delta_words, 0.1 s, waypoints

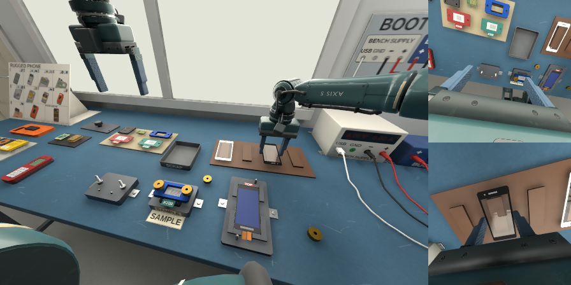R 203 315 401, 1 100 1, -98 0 18, 57. L -228 90 367, 0 100 0, 97 0 -23, 110. Base. Head 13 35. Camera 348, 0 57 82, 100 0 0

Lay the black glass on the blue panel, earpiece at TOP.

R left 11 up 25 near 18 close 3 L right 0 B500500500 E500497
